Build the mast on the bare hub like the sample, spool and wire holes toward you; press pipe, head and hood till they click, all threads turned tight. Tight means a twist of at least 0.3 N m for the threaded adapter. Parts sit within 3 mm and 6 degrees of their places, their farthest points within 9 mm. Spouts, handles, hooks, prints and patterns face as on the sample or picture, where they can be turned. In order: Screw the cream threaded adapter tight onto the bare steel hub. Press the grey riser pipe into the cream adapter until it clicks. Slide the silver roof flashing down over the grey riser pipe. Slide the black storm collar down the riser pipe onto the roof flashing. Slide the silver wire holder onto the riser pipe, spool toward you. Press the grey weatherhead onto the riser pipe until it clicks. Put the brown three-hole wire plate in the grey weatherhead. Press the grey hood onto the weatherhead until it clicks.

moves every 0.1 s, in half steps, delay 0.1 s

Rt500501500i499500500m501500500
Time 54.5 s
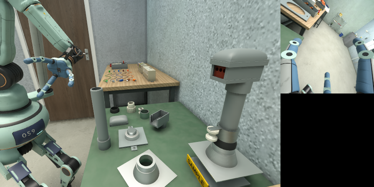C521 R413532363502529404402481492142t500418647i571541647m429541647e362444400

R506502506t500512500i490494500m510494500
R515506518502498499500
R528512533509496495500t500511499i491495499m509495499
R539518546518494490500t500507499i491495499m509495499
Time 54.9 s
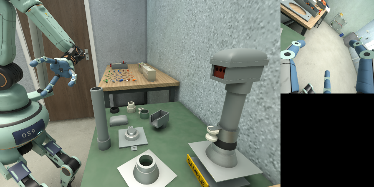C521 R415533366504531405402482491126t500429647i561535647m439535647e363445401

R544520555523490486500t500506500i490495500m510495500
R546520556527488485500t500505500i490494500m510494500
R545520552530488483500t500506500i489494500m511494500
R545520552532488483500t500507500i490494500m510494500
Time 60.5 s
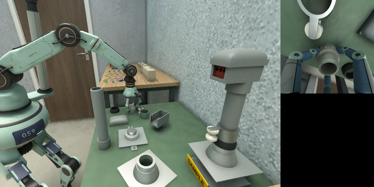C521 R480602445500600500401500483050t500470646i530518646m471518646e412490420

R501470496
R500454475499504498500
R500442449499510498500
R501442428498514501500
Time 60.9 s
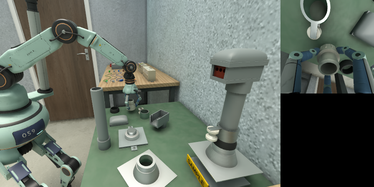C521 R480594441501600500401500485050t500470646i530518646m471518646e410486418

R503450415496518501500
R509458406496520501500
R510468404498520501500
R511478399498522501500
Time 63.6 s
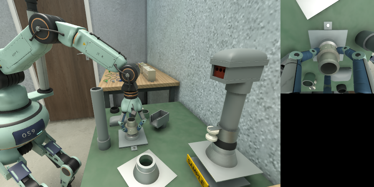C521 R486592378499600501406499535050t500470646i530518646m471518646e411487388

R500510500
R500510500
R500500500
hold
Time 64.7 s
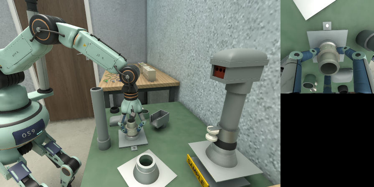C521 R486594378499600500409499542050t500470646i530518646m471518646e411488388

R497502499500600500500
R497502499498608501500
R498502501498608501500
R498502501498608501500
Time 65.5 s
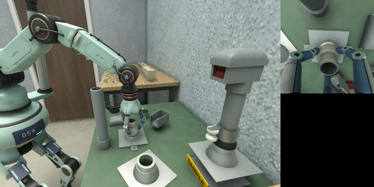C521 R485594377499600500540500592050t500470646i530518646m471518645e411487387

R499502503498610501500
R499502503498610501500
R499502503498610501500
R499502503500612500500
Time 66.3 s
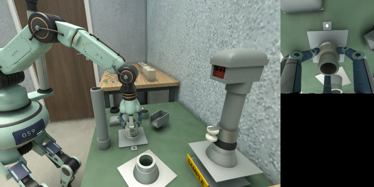C521 R485594378499600500588500453050t500470646i529518646m471518645e411486388

R501502502500610500500
R503502501498608501500
R503502501498608501500
R503502501500608500500
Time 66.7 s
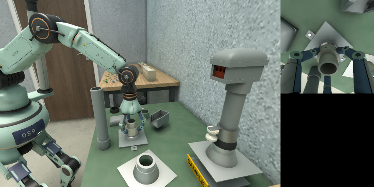C521 R485594379499600500525500403050t500470646i529518645m471518646e411487388

R503502501500610500500
R502502499498608501500
R502502499498608501500
R502502499500608500500
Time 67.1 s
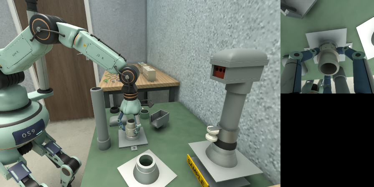C521 R486594379499600500438500421050t500470646i529518646m471518646e411487388

R502502499500608500500
R502502499498592501500
R500502500498570501500i459479475
R500502500500538500500
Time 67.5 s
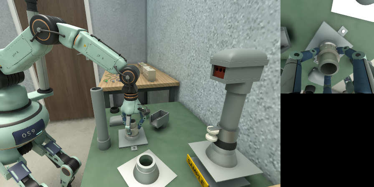C521 R486594378499600500403499477050t500470646i529518646m471518646e411488388

R501502502500514500500
R501502502i459478474
hold
R500500500500500500500
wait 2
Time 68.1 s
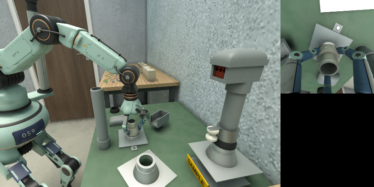C521 R486594378499600500400499495050t500470646i529518646m471518646e411488388

hold
Rt500527487i463481479m536479479
Rt500512496i483491494m517490494
Rt500499500i500500501m500500501
Rt500497500i502501500m498501500
Rt500496500i503502500m496502500
Rt500491500i506503500m494503500
Ri506503500m494503500
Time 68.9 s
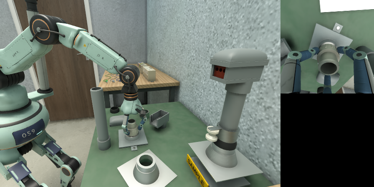C521 R486594378499600500400499495056t500467646i532520646m468519646e411488388

Ri503501500m498501500
R500500500500498500500i500499500
R500500500500478500500
R500502500501452502500
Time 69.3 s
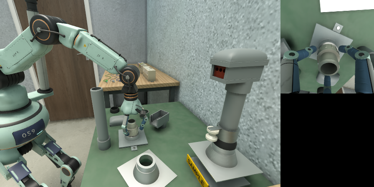C521 R486594378499600500400499494068t500459646i537522646m464521646e411488388

R501502502501428502500
R501500502502410499500
R500498500502402499500
R499500498502398499500
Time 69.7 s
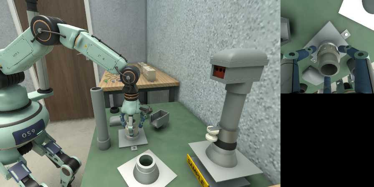C521 R486595378499600500416499446067t500459646i536521646m464521646e412488388

R500500500502398499500
R498500501500398500500
R498500501500400500500
R500500500502398499500
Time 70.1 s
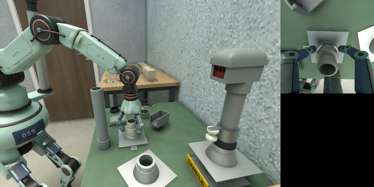C521 R486594378499600500478500402067t500459646i536521646m464521646e411488388

R499500498502396499500
R499500498500396500500
R500498500500398500500
R500500500501400502500
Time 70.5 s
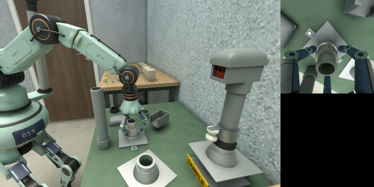C521 R486594378500600500553500415067t500459646i536521646m464521646e411487388

R500500500501398502500
R500500500502400499500
R498500501502396499500
R498500501500396500500
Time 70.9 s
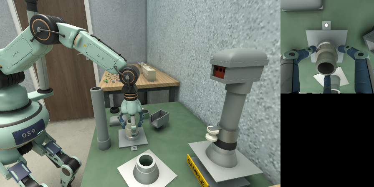C521 R486594378500600500599500485067t500459646i536521646m464521646e411487388

R500500500500398500500
R500498500500396500500
R500498500500398500500
R500500500500400500500
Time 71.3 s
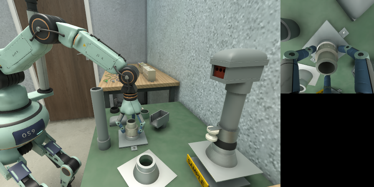C521 R486594378500600500586500551067t500459646i536521646m464521646e411487388

R500500500500398500500
R500500500501398502500
R498500501501398502500
R498500501500398500500
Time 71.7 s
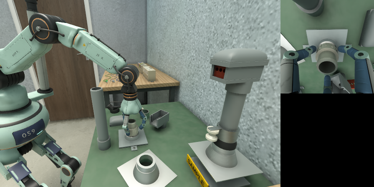C521 R486594378499600500517500599067t500459646i536521646m464521646e411487388

R500500500500396500500
R500500500500398500500
R500500500500398500500
R500498500500400500500t500503500i497498500m502498500
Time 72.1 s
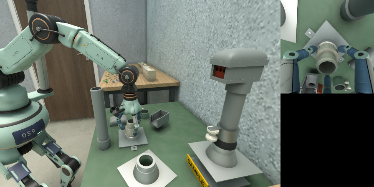C521 R486594378499600500451500587067t500459646i536521646m464521646e411487388

R500498500500412500500t500511500i490494500m510494500
R500500500500430500500
R500500500500456500500t500501500i497498500m503498500
Rt500511496i484489493m515491494
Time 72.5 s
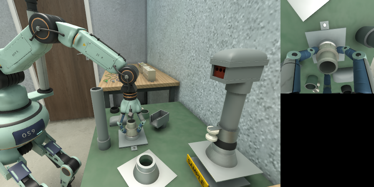C521 R486594378500600500408500538054t500465646i530518647m470518646e411487388

Rt500525490i469480483m530482484
R500500500t500533484i460476473m539478475
hold
Ri462476475
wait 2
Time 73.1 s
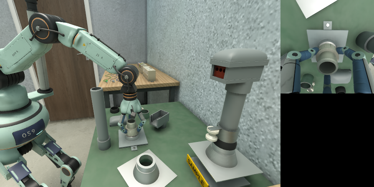C521 R486594378500600500406500533050t500467645i529517646m472516645e411487388

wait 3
R498496501500524500500
R498496501500554500500
R500498500500578500500
R500498500500594500500
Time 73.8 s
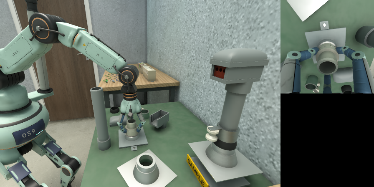C521 R486594378500600500413500550050t500467645i529517646m472517645e411487388

R498498501500602500500
R498498501499602498500
R498498501499604498500
R498498501500602500500
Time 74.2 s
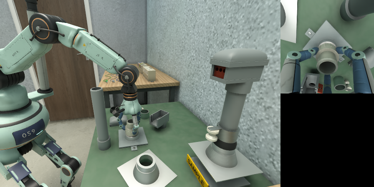C521 R486594378500600500470500595050t500467645i529517646m472517645e411487388

R498498501500602500500
R498498501500602500500
R498498501500602500500
R499498503500602500500
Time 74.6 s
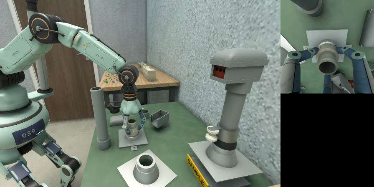C521 R486594378500600500545500589050t500467645i529517646m472517645e411487388

R499498503500602500500
R499498503500600500500
R499498503498602501500
R499498503498602501500
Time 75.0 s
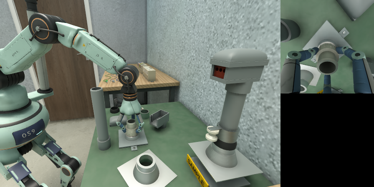C521 R486594378500600501595500532050t500467645i529517646m472517645e411487388

R499498503499604498500
R501498502499602498500
R501498502500602500500
R501498502500602500500
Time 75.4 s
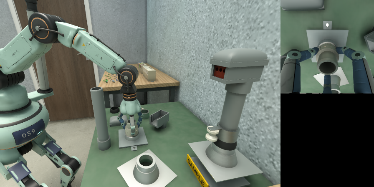C521 R485594378500600500591500458050t500467645i529517646m472517645e411487388

R501498502500602500500
R501496502500604500500
R501498502500602500500
R501498502498604501500i462475474
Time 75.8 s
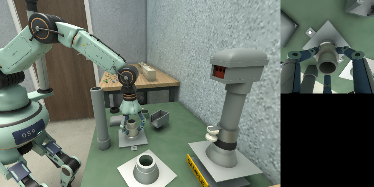C521 R485594378500600500536500407050t500467645i529517646m472517645e411487388

R501496502498602501500
R501498502500602500500
R500498500500600500500
R500498500500602500500
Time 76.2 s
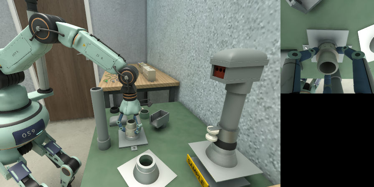C521 R485595378500600500459500409050t500467645i530517646m472517645e411487388

R502498499500602500500m536477476
R500498500500598500500
R500496500500588500500
R500498500500566500500
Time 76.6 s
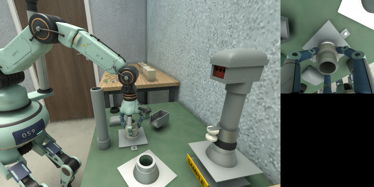C521 R485595378500600500407500462050t500467645i530516646m472517645e411487388

R500498500500536500500
R500496500500512500500
hold
hold
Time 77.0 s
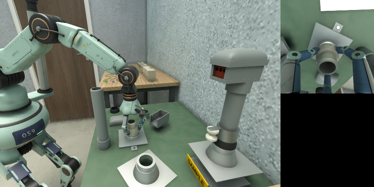C521 R486595378500600500400500492050t500467645i530516646m472517645e411487388

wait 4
Rt500517494i478486490m520487491
Rt500499500i499500500m501500500
Rt500498500i502501500m498501500
Rt500496500i503502500m497502500
Rt500495500i504503500m494503500
R500498500t500494501i504503500m494503500
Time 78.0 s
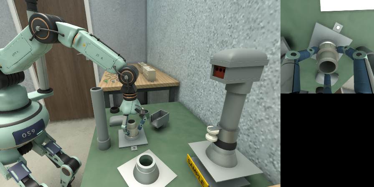C521 R486594378500600500400500492057t500463645i533518646m469519646e411487388

Rt500497501
Rm498501501
R500500500500486500500
R500500500500458500500
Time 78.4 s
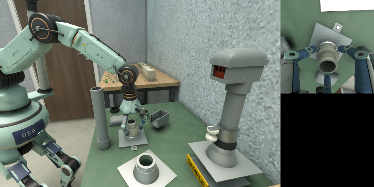C521 R486594378500600500400500491067t500459646i536521646m464521646e411487388

R500500500500430500500t500499500
R500500500500408500500
R500500500500396500500
R500500500500392500500
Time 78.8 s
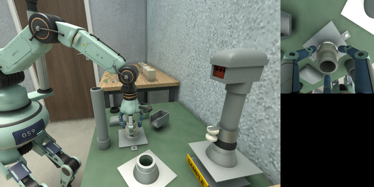C521 R486594378500600500421500438067t500459646i536521646m464521647e411487388

R500500500500392500500
R500500500500390500500
R500500500501392502500
R499500498501392502500
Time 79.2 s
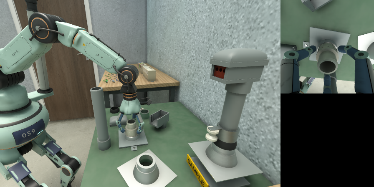C521 R486594378500600500503500400067t500458646i536521646m464521647e411487388

R500502500500392500500
R500500500500392500500
R500500500500394500500
R500500500500390500500
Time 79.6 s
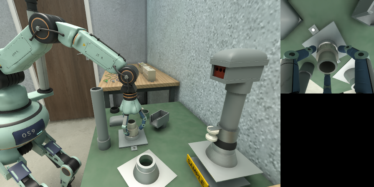C521 R486594378500600500568500426067t500458646i536521646m464521647e411487388

R500500500501390502500
R500500500501390502500
R500500500500390500500
R500500500500392500500
